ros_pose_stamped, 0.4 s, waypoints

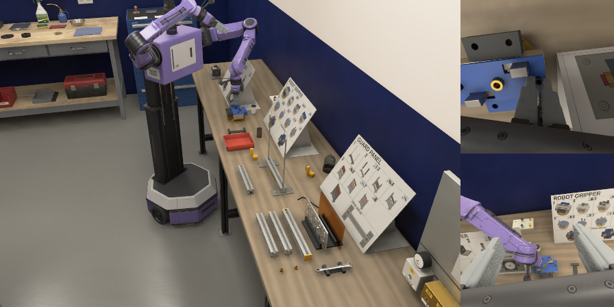R 389 48 559, 47 67 -57, 82 -57 0, 94. L 379 167 86, 0 0 -100, -55 83 0, 9. Base. Camera 1741 -1558 1138, -53 65 -54, 78 63 -2
right_pose: {position: {x: 0.3891, y: 0.0485, z: 0.5595}, orientation: {x: -0.787, y: -0.409, z: -0.409, w: 0.214}}
right_gripper: {position: 0.0940}
left_pose: {position: {x: 0.3788, y: 0.1668, z: 0.0856}, orientation: {x: 0.287, y: -0.958, z: -0.001, w: 0.000}}
left_gripper: {position: 0.0086}
base: {forward: 0.0000, left: 0.0000, turn_left: 0.000}

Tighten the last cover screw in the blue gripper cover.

right_pose: {position: {x: 0.3887, y: 0.0483, z: 0.5597}, orientation: {x: -0.787, y: -0.409, z: -0.409, w: 0.214}}
left_pose: {position: {x: 0.3745, y: 0.1699, z: 0.0854}, orientation: {x: 0.523, y: -0.852, z: -0.002, w: 0.001}}
left_gripper: {position: 0.0236}
base: {forward: 0.0003, left: 0.0000, turn_left: 0.000}
